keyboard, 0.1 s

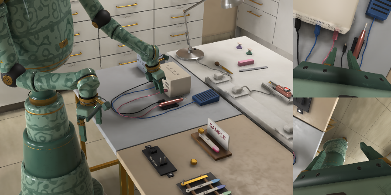R -216 885 1261, 0 100 0, -37 0 -93, 110. L 53 972 1724, 22 97 12, 49 0 -87, 33. Base. Camera 1044, 0 51 86, 100 1 0

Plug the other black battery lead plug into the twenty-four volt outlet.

L> d1 s2
